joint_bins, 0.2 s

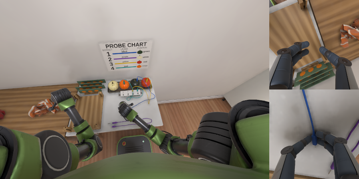R joints -47 -5 105 159 64 32, 393 60 877, 3 1 -100, -95 -31 -3, 10, tips 0 -14 146, 12 13 146, -12 14 146. L joints 28 2 125 150 84 25, 419 493 1044, 0 20 -98, 45 88 18, 26, tips 0 22 145, 12 -21 147, -12 -21 147. Torso joints 709. Base. Camera 100 -6 1702, 54 -5 -84, -10 -100 0

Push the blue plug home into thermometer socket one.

128 128 128 128 128 128 0 128 136 125 128 124 126 128 124 127 128 128 128 128 128 128 52 128 128 128 128 128 128 128 128 128 128 128 128 128
